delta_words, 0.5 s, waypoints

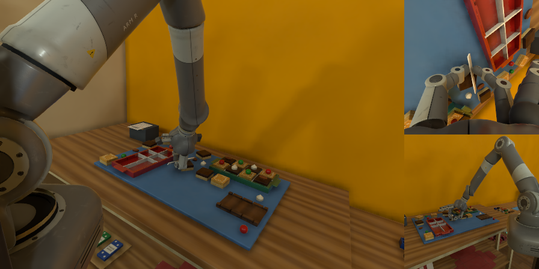R -69 384 795, -19 87 46, -33 -50 80, 4, tips 0 -16 175, 30 124 158, 0 12 178, -30 123 158. Base. Camera 437, 3 32 95, 100 -9 0

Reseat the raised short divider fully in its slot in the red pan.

R right 0 open 1t500500501i500501499m500501500r500501499 B500500500
